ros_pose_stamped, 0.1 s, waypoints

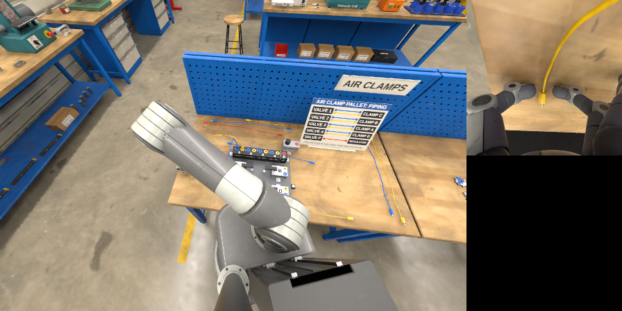R 471 301 6, -20 -2 -98, -16 -99 6, 26, tips 0 -26 158, 30 124 157, 0 24 160, -30 125 157. Base. Camera 7 145 895, 51 -10 -85, -19 -98 0
pose: {position: {x: 0.4714, y: 0.3005, z: 0.0065}, orientation: {x: 0.991, y: -0.082, z: -0.102, w: 0.020}}
gripper: {position: 0.0258}
thumb: {thumb_x: 0.0000, thumb_y: -0.0256, thumb_z: 0.1579}
index: {index_x: 0.0303, index_y: 0.1244, index_z: 0.1569}
middle: {middle_x: 0.0000, middle_y: 0.0235, middle_z: 0.1599}
ring: {ring_x: -0.0303, ring_y: 0.1249, ring_z: 0.1568}
base: {forward: 0.0000, left: 0.0000, turn_left: 0.000}

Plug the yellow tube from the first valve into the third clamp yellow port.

pose: {position: {x: 0.4708, y: 0.2997, z: 0.0034}, orientation: {x: 0.991, y: -0.082, z: -0.100, w: 0.018}}
gripper: {position: 0.0264}
thumb: {thumb_x: 0.0000, thumb_y: -0.0255, thumb_z: 0.1579}
index: {index_x: 0.0303, index_y: 0.1248, index_z: 0.1566}
middle: {middle_x: 0.0000, middle_y: 0.0234, middle_z: 0.1600}
ring: {ring_x: -0.0303, ring_y: 0.1243, ring_z: 0.1569}
base: {forward: 0.0000, left: 0.0000, turn_left: -0.001}
